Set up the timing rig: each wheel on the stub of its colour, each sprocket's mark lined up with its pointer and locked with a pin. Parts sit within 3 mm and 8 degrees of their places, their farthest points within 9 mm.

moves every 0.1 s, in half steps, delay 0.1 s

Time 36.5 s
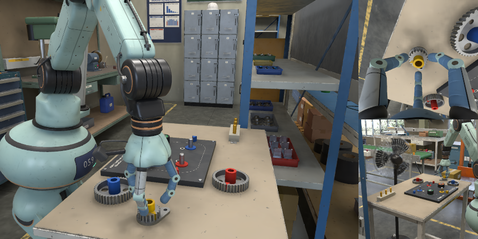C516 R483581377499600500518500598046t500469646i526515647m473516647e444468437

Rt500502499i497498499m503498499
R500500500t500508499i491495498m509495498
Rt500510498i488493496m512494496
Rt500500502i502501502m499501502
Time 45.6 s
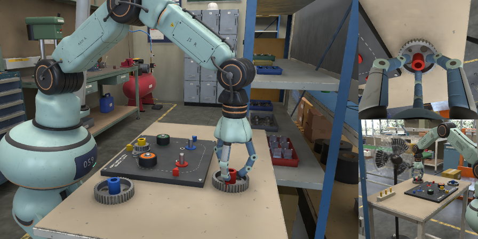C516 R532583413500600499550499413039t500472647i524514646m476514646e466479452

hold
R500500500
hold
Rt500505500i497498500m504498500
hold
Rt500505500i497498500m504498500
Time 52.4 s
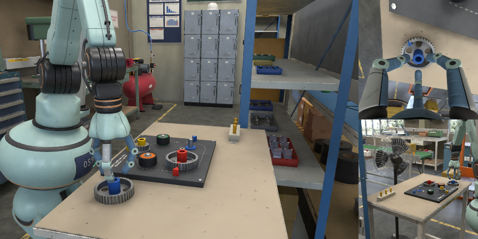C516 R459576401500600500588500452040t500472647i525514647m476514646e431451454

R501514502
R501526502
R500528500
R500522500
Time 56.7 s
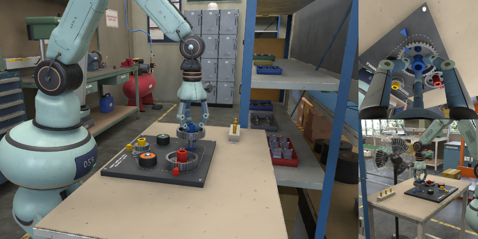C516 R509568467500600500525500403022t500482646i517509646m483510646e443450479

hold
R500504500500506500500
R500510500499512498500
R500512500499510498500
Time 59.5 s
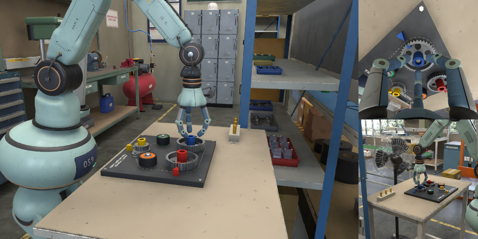C516 R511571469501600499518499402039t500473646i524513647m476514646e445451479

R561474547
R579486558501496502500
R585492562
R586496564500496500500
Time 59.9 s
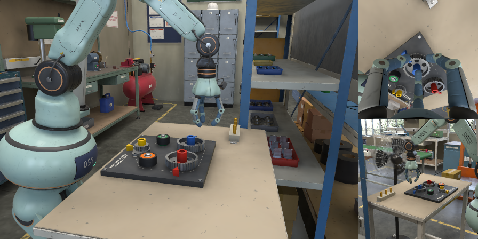C516 R526567480500600499521500402039t500473646i524513647m476514646e454457483

R586500564
R586506564501496497500
R584510563501496497500
R568516553
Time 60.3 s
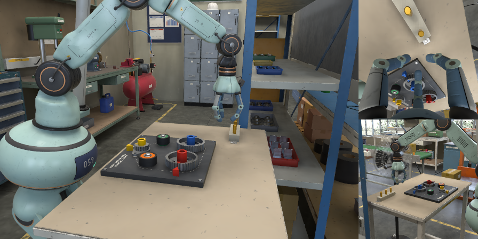C516 R543567492500600499523499403039t500473646i524513647m476514646e463465487

R550522537
R526518519
R510508507502498499500
hold
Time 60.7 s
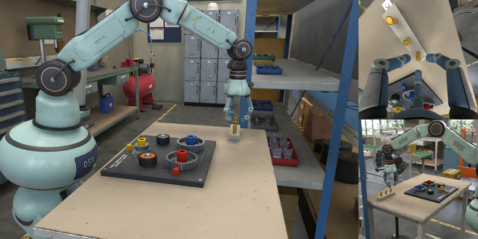C516 R552571499500600500524500403039t500473646i524513647m476514646e472475492

hold
hold
R500514500t500504500i495498499m504498500
R500526500i495498499
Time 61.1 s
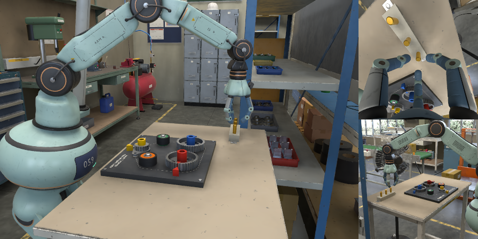C516 R552572499501600500524500403037t500473646i523513647m477513646e472476491

R501526497t500504500i495498500m504498500
R501520497t500504500i497498500m504498500
R500516500t500502499i497498499m503498499
R498516501t500508497i490494495m511494495
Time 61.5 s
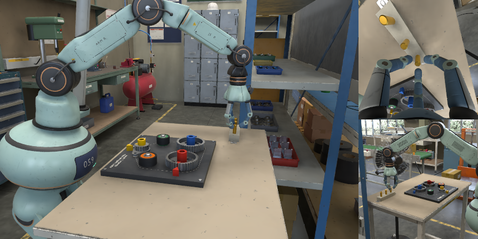C516 R552577499500600500524500403027t500479646i518511646m482511646e474477491

Rt500502500i497498499m503498499
R500502500t500507498i491495496m509495496
Rt500496502i505503503m495503503
Rt500497502i505503503m495503503
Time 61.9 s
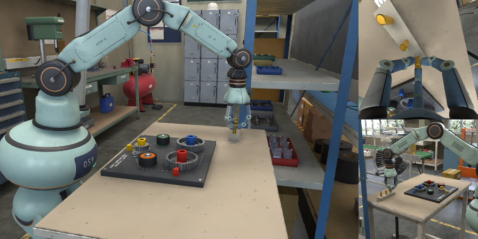C516 R552578499501600500524500403013t500484645i511507643m488507643e474478491

Rt500501502i501501503m499501503
hold
Rt500505500i496498500m504498500
Rt500505500i496497500m504497500
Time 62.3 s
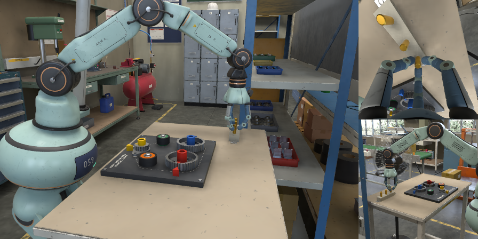C516 R552578499501600500524500403015t500485647i513508647m487508647e474478491

Rt500505500i496497500m504497500
Rt500505500i496497500m504497500
Rt500502498i497498498m503498498
Rt500506496i492495495m508495495
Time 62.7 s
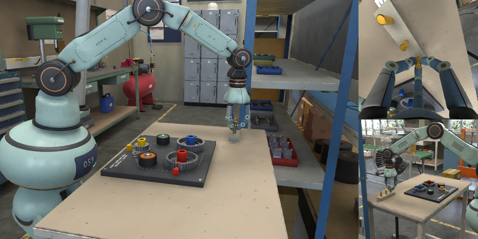C516 R552578499501600500524500403010t500487648i511507648m488507648e474478491

Rt500510494i487493492m513493492
Rt500511495i486493492m514492492
R500496500i487493492
R500482500
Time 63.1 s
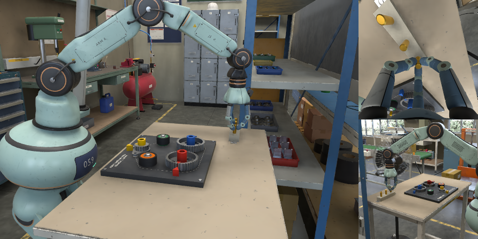C516 R552578499500600500524500403008t500488646i510506646m489506646e474478491

R500464500t500510495
R491454495
R479450488
R453452473500496500500
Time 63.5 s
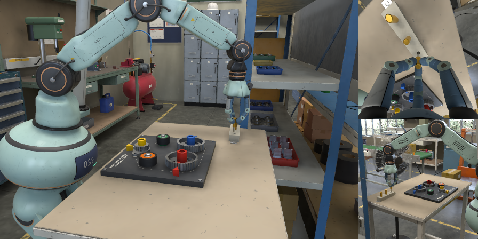C516 R551570498501600500524500403008t500488646i510506646m489506646e472475491

R426456459500490500500
R409462449500488500500
R405470446498488501500
R404476445499488503500
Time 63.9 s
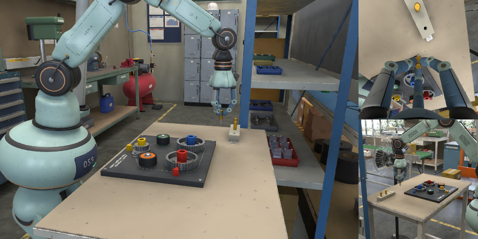C516 R532561488502600500532499405008t500488646i510506646m489506646e455457486

R403480445501486502500
R403484445501486502500
R403486445499488503500
R403490445499488503500
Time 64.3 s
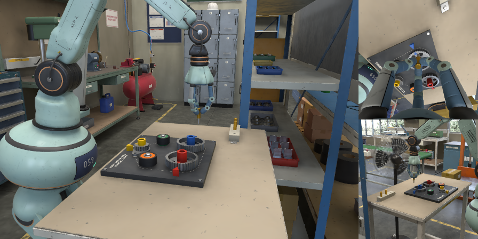C516 R513557477501600500540500409008t500488646i510506646m489506646e442449483

R402492444498488501500
R402496444498488501500
R403500445499486503500
R404506445499486503500
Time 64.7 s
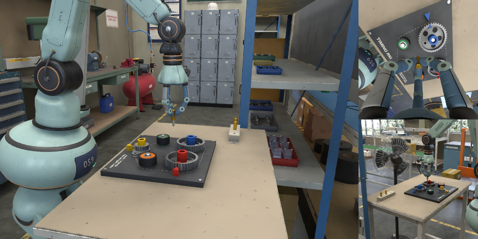C516 R489556464501600500550499414008t500488646i510506646m489506646e422441482

R406512444499488503500
R406522448501488502500
R418532454500490500500
R440540466498494501500
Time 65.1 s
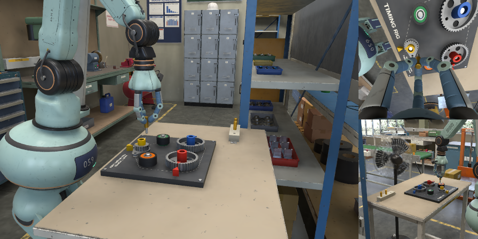C516 R471560454501600501557500418008t500488646i510506646m489506646e414439483

R469540481
R490526492499498503500
hold
R500500500
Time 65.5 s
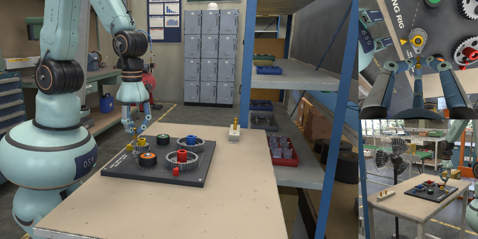C516 R465567451500600500559500419008t500488646i510506646m489506646e416439482

hold
R500502500
R500512500498500501500
R500522500
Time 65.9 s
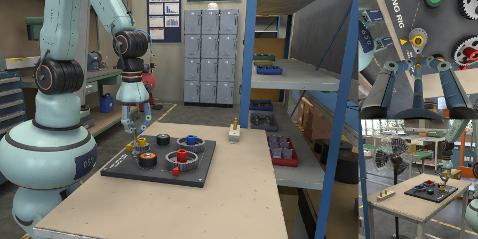C516 R465568451500600500559500419008t500488646i510506646m489506646e417440481

R501526502
R499524503498500501500
R500520500
R500518500
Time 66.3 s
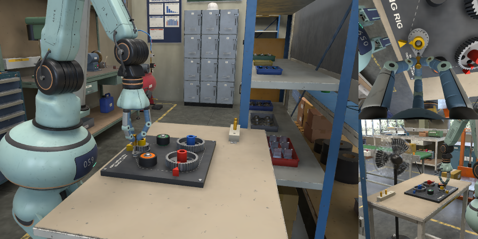C516 R465572451499600499559499419008t500488646i510506646m489506646e420441480

R500520500
R500524500
R500522500
R500518500
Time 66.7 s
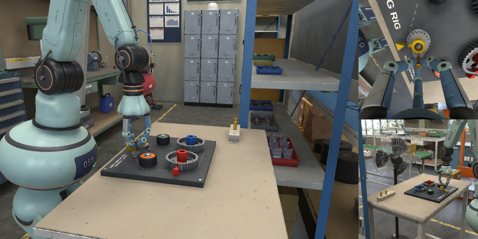C516 R465577451499600498559499419008t500488646i510506646m489506646e424442477

hold
hold
hold
hold
R500502500t500505498i494496497m507496496
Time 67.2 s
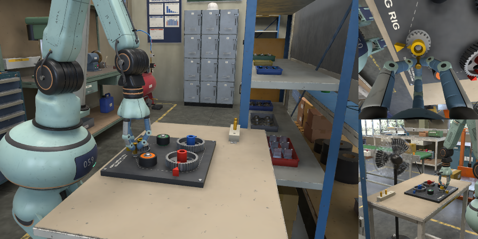C516 R465579451500600498559499419008t500488646i510506646m489506646e426443476

Rt500501500i499500500m501500500
Rt500498500i502501500m498501500
Rt500496500i503502500m497502500
Rt500493500i506503500m494503500
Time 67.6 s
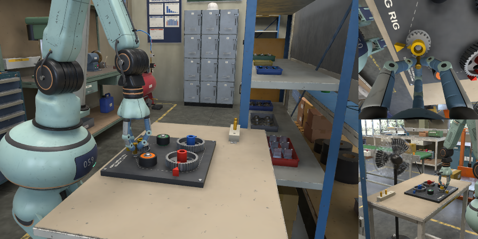C516 R465579451500600498559499419011t500487647i511507647m488507647e426443476

Rt500493500i506503500
Rt500496500i504502500
Rm499501500
R500488500
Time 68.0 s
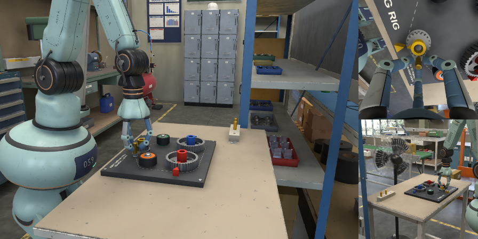C516 R465579451500600498559499419024t500480647i517510646m483510647e426443476

R500470500
R506456504
R516450510
R537452523500502500500
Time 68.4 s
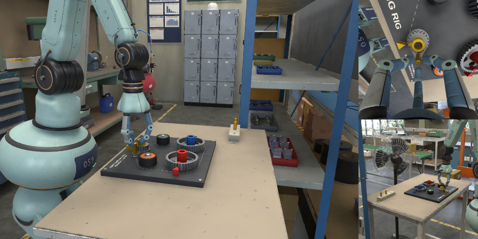C516 R465573451500600498559499419024t500480647i517510646m483510647e421441479

R560462541
R579472554502504499500
R587482557502506499500
R588486559502506499500
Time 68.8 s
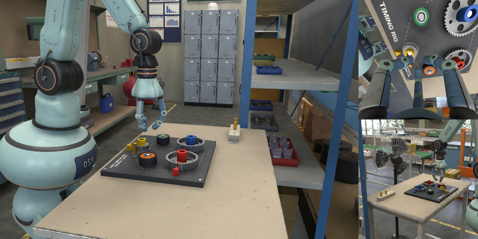C516 R477565459500600498558499418024t500480647i517510646m483510647e420440481

R586490560502504499500
R586494560502504499500
R588496559502506499500
R587498557
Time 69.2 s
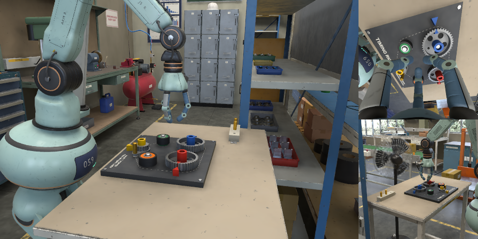C516 R498562473499600499554499416024t500480647i517510646m483510647e434445482

R588500559501504497500
R587502557501506497500
R588502559
R586504558502504499500
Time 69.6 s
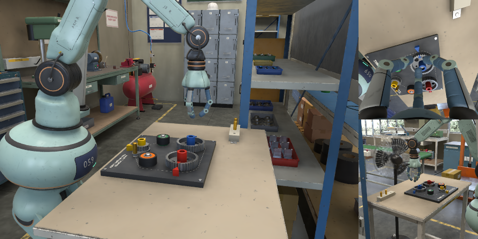C516 R518562486500600499551499414024t500480647i517510646m483510647e448452486

R586508558502506499500
R588510559501506497500
R588514559501504497500
R585518556501504497500
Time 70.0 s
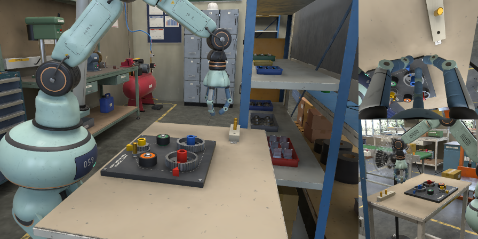C516 R537563499500600499547499412024t500480647i517510646m483510647e462464491

R579524554501504497500
R567528546501504497500
R545532530
R522526514
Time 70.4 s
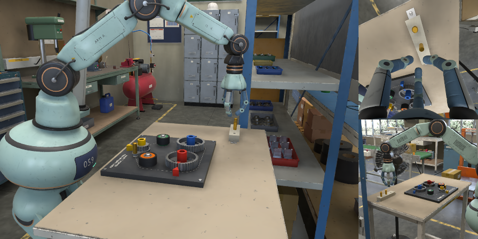C516 R553569510500600499545499411024t500480647i517510646m483510647e473477497

R509512505
hold
R499500498500500500500
hold
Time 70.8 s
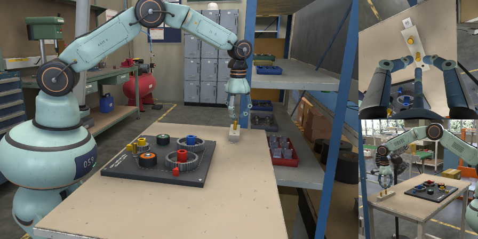C516 R555571511501600500545499411024t500480647i517510646m483510647e474479497

hold
R500512500
R500524500
R500526500
R500522500
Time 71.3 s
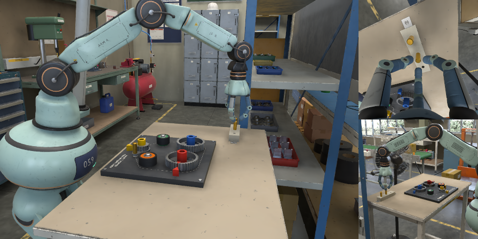C516 R555574511501600500545499411024t500480647i517510646m483510647e475480497

R500518500
R500514500
R500508500
hold
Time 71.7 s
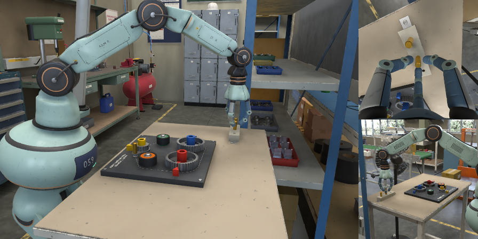C516 R555578511501600500545499411024t500480647i517510646m483510647e476481497

hold
Rt500505500i496498500m505497500
hold
Rt500505500i496498500m505497500
Rt500505500i496498500m505497500
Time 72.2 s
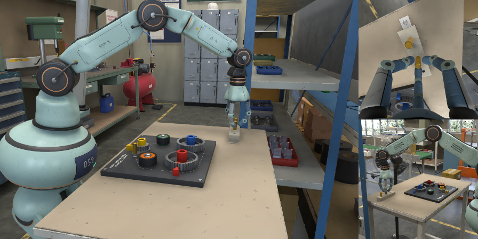C516 R555578511501600500545499411018t500483647i515509646m486509647e476481497

Rt500505500i496498500m505497500
Rt500505500i496497500m505497499
Rt500502499i498498499m503498498
Rt500506497i493496496m508495495
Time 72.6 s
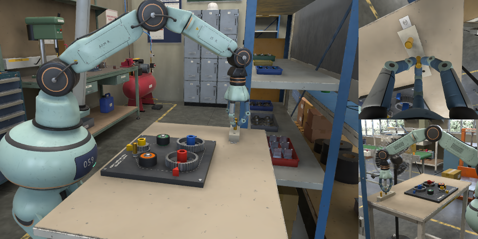C516 R555578511501600500545499411010t500487648i512507647m489507648e476481497

Rt500510494i488493492m513492491
Rt500511494i486492492m514491491
R500498500
R500482500m513492492
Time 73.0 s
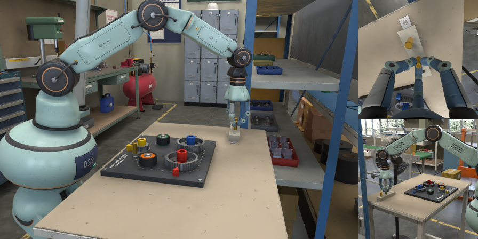C516 R555578511501600500545499411008t500488646i511507646m490506646e476481497

R499464498
R494454492
R485452482
R466456458501502502500
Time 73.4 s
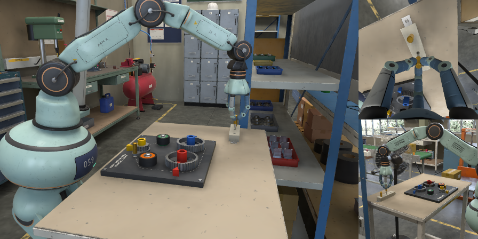C516 R554571509501600500545499411008t500488646i511507646m490506646e474478497

R446464434
R434472418500504500500
R432478414
R430484413498504501500
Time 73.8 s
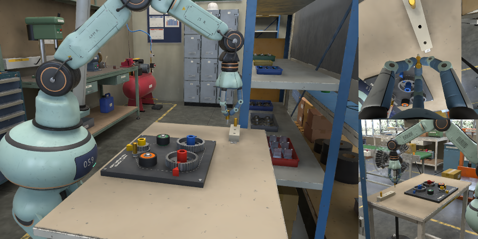C516 R540563492501600500543500410008t500488646i511507646m490506646e461463488

R431488415499504503500
R430490413
R432492414500504500500
R432496414
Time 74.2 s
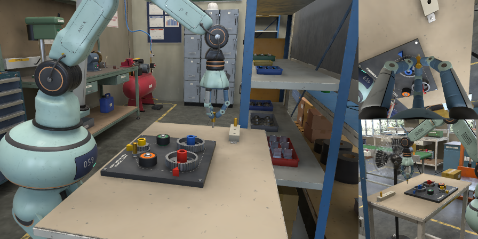C516 R527561476501600500541500409008t500488646i511507646m490506646e452456482

R430498413499504503500
R431500415499504503500
R433504416
R432512414498504501500
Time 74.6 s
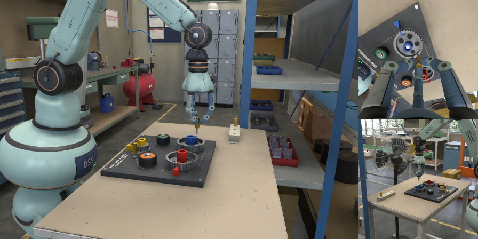C516 R511561457501600500538500408008t500488646i511507646m490506646e443450477

R437518419
R454524442
R470526463
R487516486
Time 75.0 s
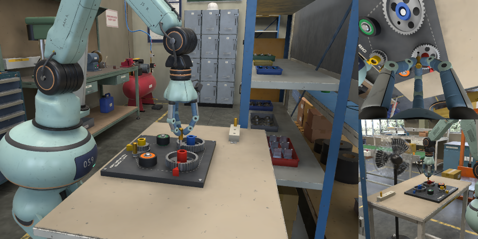C516 R499566442501600500537500407008t500488646i511507646m490506646e438448472

R497506497
hold
hold
R502512499
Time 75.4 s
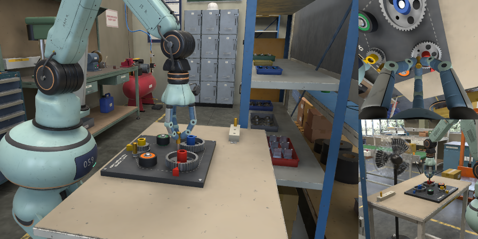C516 R498567441500600500537500407008t500488646i511507646m490506646e438449471

R500524500
R500526500
R500522500
R500518500
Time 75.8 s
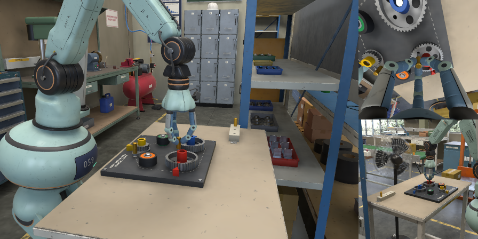C516 R498571441500600500537500407008t500488646i511507646m490506646e440450470

R500518500
R500522500
R499526498
R499522498
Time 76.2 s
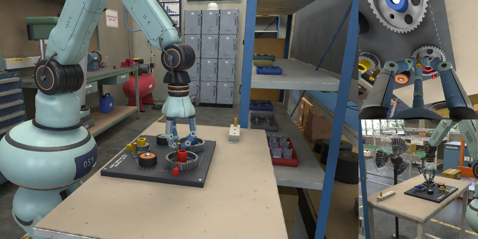C516 R498576441500600500537500407008t500488646i511507646m490506646e443452469

R500516500
Ri487492492m512492493
hold
hold
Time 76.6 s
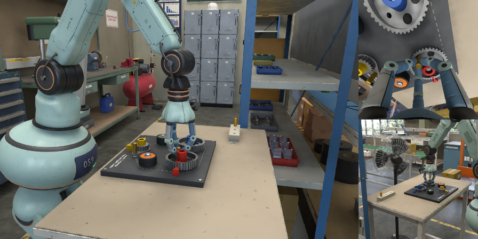C516 R498578441500600500537500407008t500488646i511507646m490506647e445453468

R500502500t500505497i493496496m506496496
Rt500501500i500500501m501500500
Rt500498500i502501500m498501500
Rt500496500i504502500m497502500
Rt500492500i506503499m493504499
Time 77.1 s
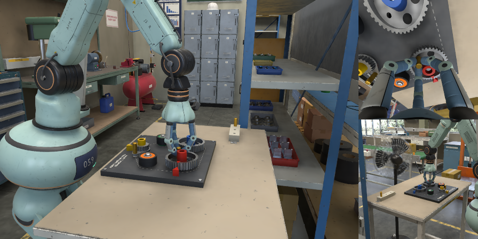C516 R498578441500600500537499407012t500487646i513508647m489507647e445453468

Rt500491501i506503500m493503500
Rt500491501i503502500m495502500
Rt500493500i501500500
R500490500t500497500
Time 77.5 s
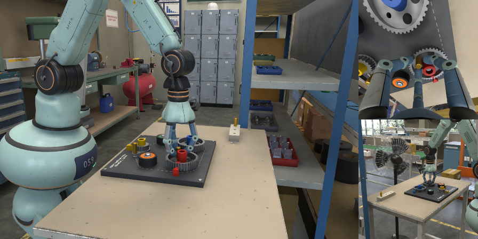C516 R498579441500600500537500407026t500478646i518511646m482510647e445453468

R500468500t500502500
R505452506
R513448518500496500500
R529454540500484500500
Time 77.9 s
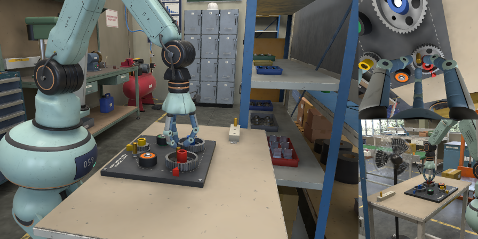C516 R499571442500600500537499407026t500479646i518510646m482510647e442451470

R547464564500470500500
R559476581500462500500
R563484586500458500500
R563488586500456500500
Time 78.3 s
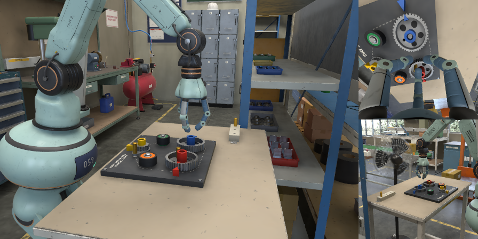C516 R511564459500600499561499421026t500479646i518510646m482510647e443450477

R564492587502456499500
R562494588503456501500
R562496588502458499500
R564500587502458499500
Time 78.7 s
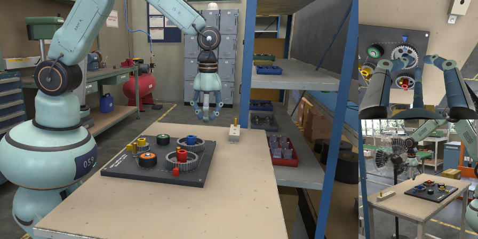C516 R525562478500600499583499445026t500479646i518510646m482510647e451455482

R563502586502456499500
R563504586502456499500
R563504586500458500500
R563508586500456500500
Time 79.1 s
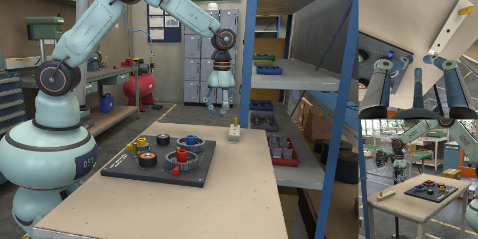C516 R538563495500600500596500471026t500479646i518510646m482510647e459461488

R561512586502456499500
R561516586501458497500
R561522582501460497500
R550528567502468499500
